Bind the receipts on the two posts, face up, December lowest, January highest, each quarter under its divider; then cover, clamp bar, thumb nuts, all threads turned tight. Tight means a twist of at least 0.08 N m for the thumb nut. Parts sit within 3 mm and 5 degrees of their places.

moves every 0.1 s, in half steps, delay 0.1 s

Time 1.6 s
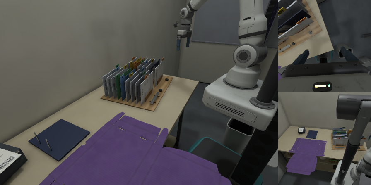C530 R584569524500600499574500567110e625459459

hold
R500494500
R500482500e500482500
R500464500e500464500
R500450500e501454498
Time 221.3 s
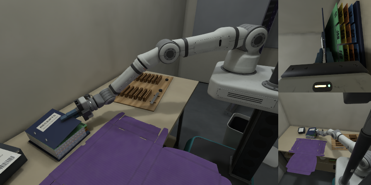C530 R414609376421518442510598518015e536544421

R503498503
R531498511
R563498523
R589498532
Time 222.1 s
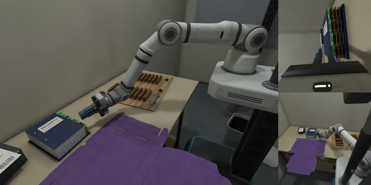C530 R434608383420518442510598518017e536523423

R510448501516482500511
R511438502523476501500
R522444508527474500500
R540466519528472501500
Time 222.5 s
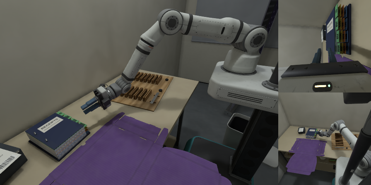C530 R438600384427524436506596529027e537512426

R553488530528472501500
R563506537528472501500
R567512539528470501500
R568516541527470500500
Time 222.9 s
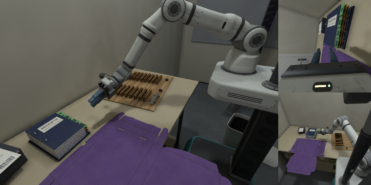C530 R448596390439537430498588548028e540500432

R567516542527472500500
R567514542528472501500
R568514541528470501500
R565514541528470501500
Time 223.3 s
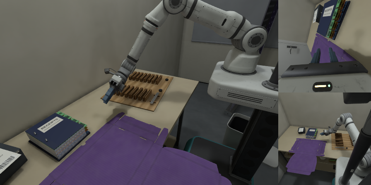C530 R462599398454551427486577563028e543493439

R565516541528472501500
R564516540528472501500
R562514541528472501500
R562514541528470501500
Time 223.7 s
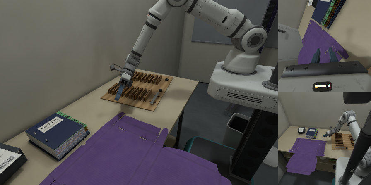C530 R475602407467564431471563572028e547487443

R562514541528472501500
R560514541527472500500
R560512541527472500500
R560512541530472499500
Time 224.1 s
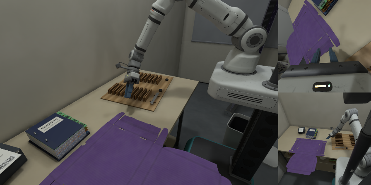C530 R488604416480577439455548576028e550481445

R558512540528472501500
R557512541528472501500
R558512543528472501500
R558512543528472501500
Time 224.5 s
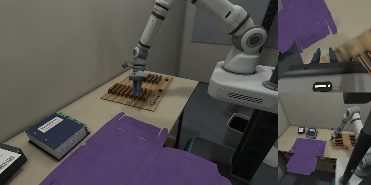C530 R500607425490587453440533573028e554476446

R557510541528472501500
R555512543530472499500
R554510542530472499500
R554510542528472501500
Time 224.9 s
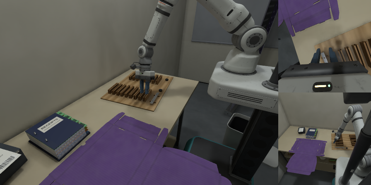C530 R511609434497595470425518564028e557471445

R554510542528472501500
R554512542528472501500
R548514536526476501500
R533518526520482501500
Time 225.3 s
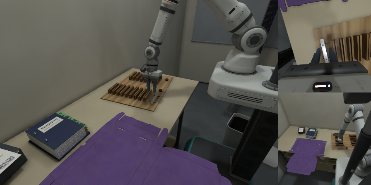C530 R523611443500599489414506550028e560468444

R519520514513486501500
R510518506508492499500
R505510504
hold
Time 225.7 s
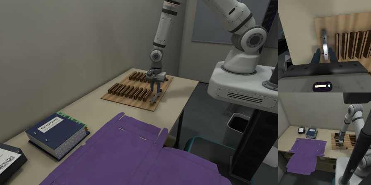C530 R527615447500600499409500541028e559469443

hold
hold
hold
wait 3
R502520504
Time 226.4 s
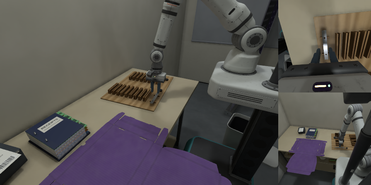C530 R528616447500600500409500541028e559469443

R501538508
R499548507
R499544504
R500536503
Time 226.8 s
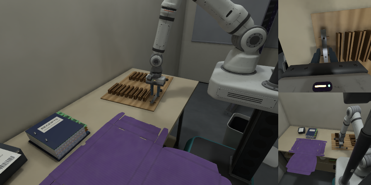C530 R528623448500600500409500541028e555474445

R499526502
hold
hold
hold
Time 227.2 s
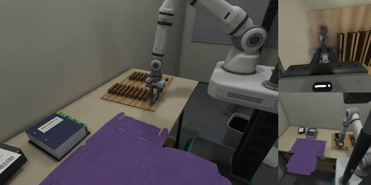C530 R527628448500600500409500541028e552479445

R502500501
R502500501500500500472
hold
hold
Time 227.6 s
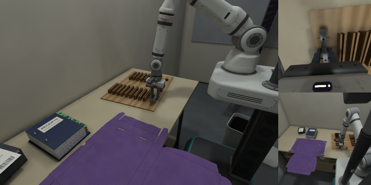C530 R528628449500600500409500541021e552479446

hold
hold
hold
R500470500500504500500
R500440500500508500500
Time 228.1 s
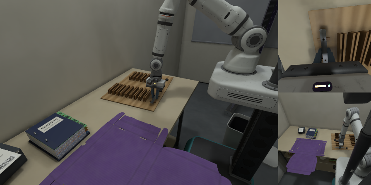C530 R528628449500600500409500541017e552479446

R500420500500520500500
R501420498500530500500
R500420500500536500500
R500422500500538500500
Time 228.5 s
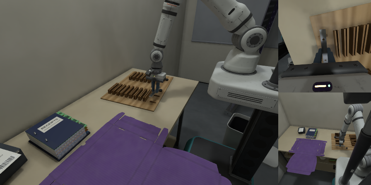C530 R528614448500600500415500552017e560468444

R501426498498536499500
R501434498498534499500
R500446500501528498500
R500460500501520498500
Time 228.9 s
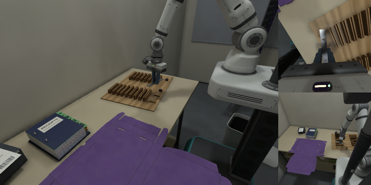C530 R528598448500600500431500573017e571457443

R500478500500510500500
hold
hold
hold
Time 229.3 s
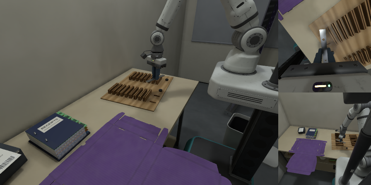C530 R528593448500600500438500579017e575454442

B500500501
R500498500 B497500508
B492500518
B491500524
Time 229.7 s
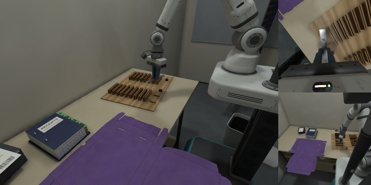C530 R528593448500600500438500578017e575454442

R503498497 B495501520
hold
B500501510
B498501509
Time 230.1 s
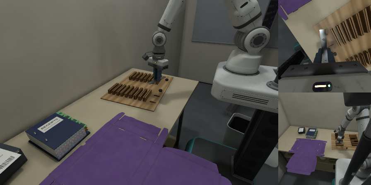C530 R529593443500600500435500576017e577454438

B497501510
B497501512
B497501514
B496501516
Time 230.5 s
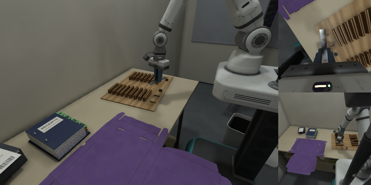C530 R530593440500600500434500575017e578454437

B495501517
B495502519
B494502522
R500500500 B494502524
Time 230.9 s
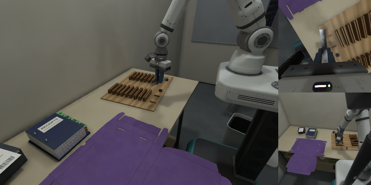C530 R532593437500600500432500573017e579454435

B493502526
B493503527
B493503530
B493503531
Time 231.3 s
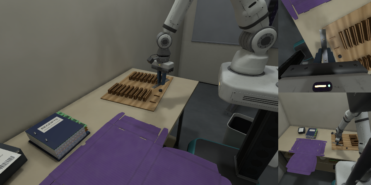C530 R534593431500600500429500571017e581454431

B492503532
B492504533
R501498498 B492504534
B492504534
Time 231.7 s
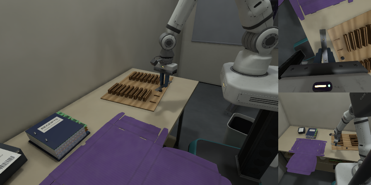C530 R537593424500600500426500567017e584454426

B492505535
B493505535
B493505535
B493506534
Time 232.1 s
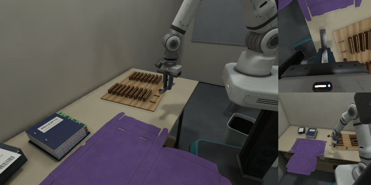C530 R540593417500600500423500563017e588454422

B494506533
B494506532
B495506530
B495507529
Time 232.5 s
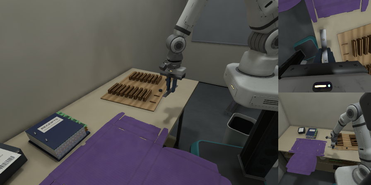C530 R544593410500600500420500559017e591454417

B496507527
B496507525
B497507524
B498508521
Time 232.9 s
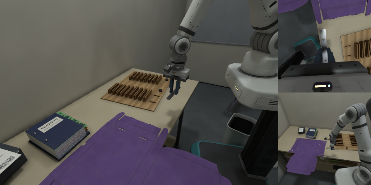C530 R546593405500600500417500556017e593454414

B499508519
R499500502 B500508516
B500508513
hold
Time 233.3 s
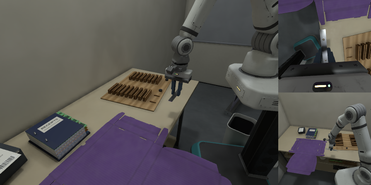C530 R548593402500600500416500554017e595454412

B505500490
B509499480
hold
hold
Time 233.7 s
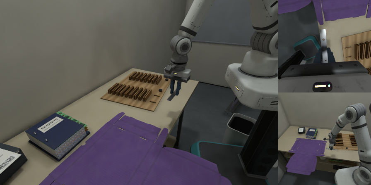C530 R546593404500600500417500555017e593454413

hold
hold
hold
hold
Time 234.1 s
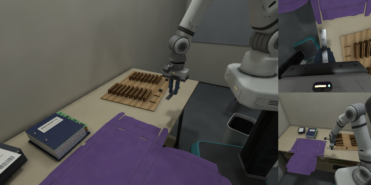C530 R545593406500600500417500556017e592454414

hold
hold
hold
hold
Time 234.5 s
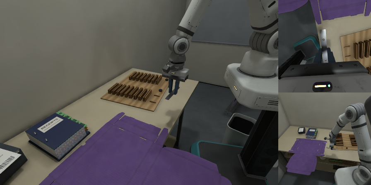C530 R545593406500600500417500556017e592454414

B500500500
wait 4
B500500499
B502500496
B504500491
B504500488
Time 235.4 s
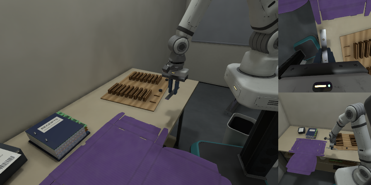C530 R544593406500600500418500557017e592454414

B502500490
R501498498500476500500 B499500503
R503498497502434501500
R503498497502404501500
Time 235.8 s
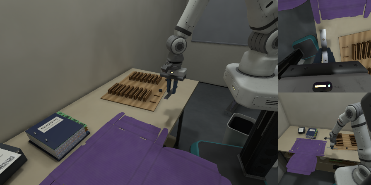C530 R544593407500600500412500547017e591454415

R500500497501394498500
R500500497501392498500
R501498498500390500500
R501498498502390501500
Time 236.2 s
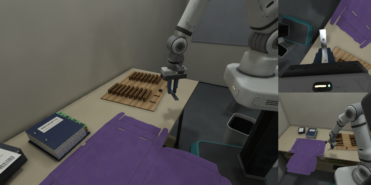C530 R544593407500600500404500474017e591454415

R502500501502392501500
R502500501502392501500
R502498501500392500500
R499498502500416500500
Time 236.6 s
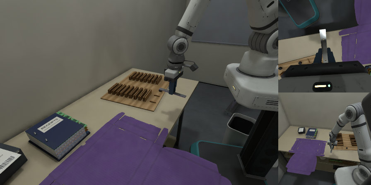C530 R544593407499600500450500413017e591454415

R500500500500456500500
R500500500
hold
hold
